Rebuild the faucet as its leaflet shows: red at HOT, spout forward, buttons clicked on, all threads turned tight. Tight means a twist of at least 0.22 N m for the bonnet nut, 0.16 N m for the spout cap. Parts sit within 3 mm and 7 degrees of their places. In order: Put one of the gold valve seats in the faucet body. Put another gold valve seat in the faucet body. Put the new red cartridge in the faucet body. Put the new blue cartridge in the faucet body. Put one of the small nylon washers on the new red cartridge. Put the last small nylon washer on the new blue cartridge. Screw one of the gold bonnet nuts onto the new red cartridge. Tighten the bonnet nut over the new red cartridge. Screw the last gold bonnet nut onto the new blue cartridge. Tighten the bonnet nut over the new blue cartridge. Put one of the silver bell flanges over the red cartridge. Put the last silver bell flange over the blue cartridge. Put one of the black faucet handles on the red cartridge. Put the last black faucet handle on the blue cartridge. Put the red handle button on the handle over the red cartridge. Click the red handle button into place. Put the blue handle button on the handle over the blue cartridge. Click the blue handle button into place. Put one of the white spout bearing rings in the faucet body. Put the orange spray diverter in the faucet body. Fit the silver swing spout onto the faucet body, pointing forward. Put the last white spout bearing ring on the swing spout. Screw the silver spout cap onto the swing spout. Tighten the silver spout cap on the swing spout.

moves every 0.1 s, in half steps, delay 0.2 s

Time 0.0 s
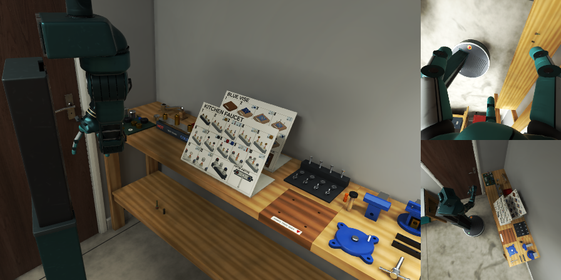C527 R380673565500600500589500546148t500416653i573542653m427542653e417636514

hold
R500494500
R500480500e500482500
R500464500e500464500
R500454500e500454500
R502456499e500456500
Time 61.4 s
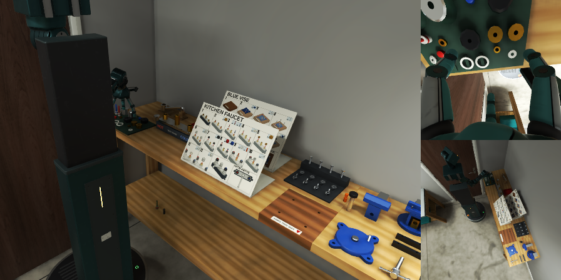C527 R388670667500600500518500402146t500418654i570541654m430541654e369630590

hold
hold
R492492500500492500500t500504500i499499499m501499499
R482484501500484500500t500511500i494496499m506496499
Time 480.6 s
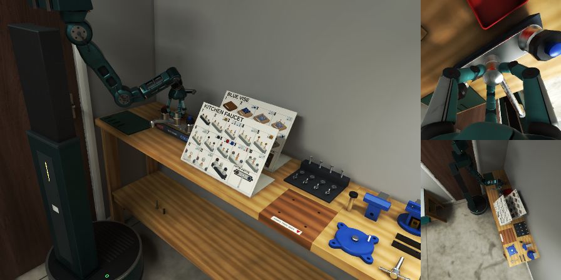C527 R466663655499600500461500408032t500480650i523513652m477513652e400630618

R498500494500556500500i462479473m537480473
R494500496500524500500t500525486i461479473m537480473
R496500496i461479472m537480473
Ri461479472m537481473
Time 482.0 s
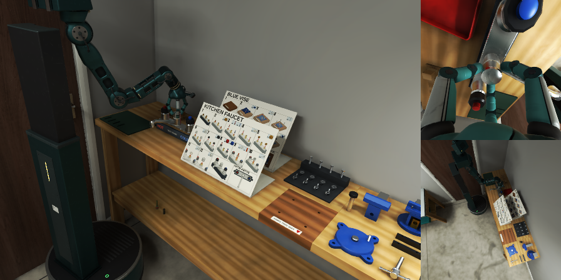C527 R466663655500600500423500437042t500472652i527515652m475514652e396631619

Rt500499500m499501500
hold
hold
R500486500
R498470500
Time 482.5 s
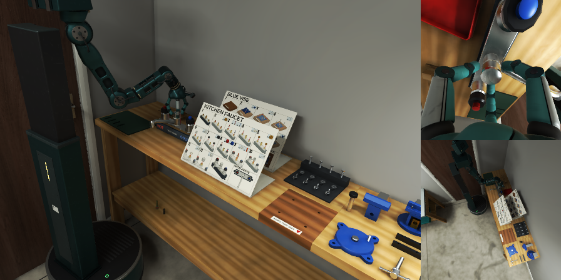C527 R466663655500600500423500437047t500468652i528516652m473516652e396631619

R496454498
R490444495t500496500i503502500m497502500
R475440487500496500500t500491500i508504500m492505500
R459442480500490500500t500489500i509505500m490506500
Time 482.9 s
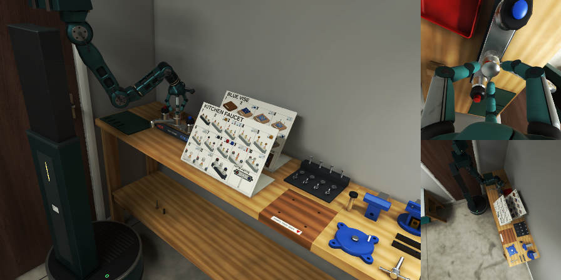C527 R465654654500600500423501437049t500467652i528516652m472516652e399630620

R444446473498488502500
R438450469498488502500m496502500
R451462475500490502500
R469476484500492502500
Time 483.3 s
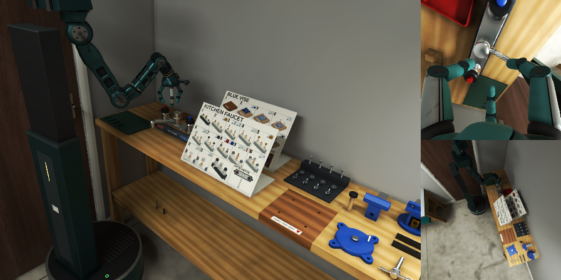C527 R454642649501600500428500431069t500457652i537521652m463522652e398631619

R486490493
hold
R500500502
hold
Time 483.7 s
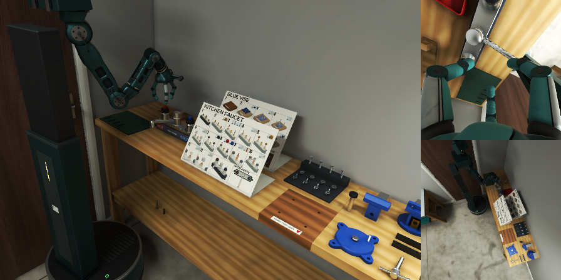C527 R450639647500600500430500428070t500457652i537521652m463522652e397631618

hold
hold
hold
hold
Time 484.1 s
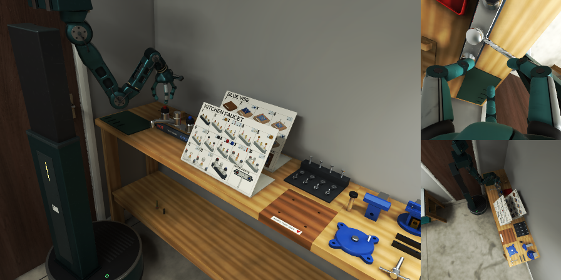C527 R450639647500600500430500428070t500457652i537521652m463522652e397631618

hold
hold
hold
hold
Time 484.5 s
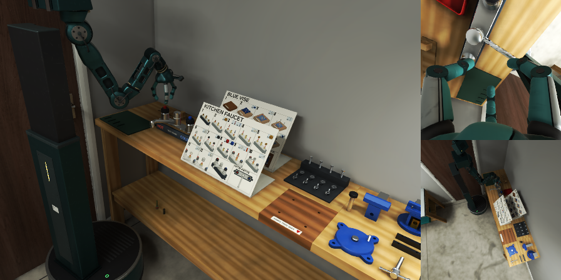C527 R450639647500600500430500428070t500457652i537521652m463522652e397631618

done
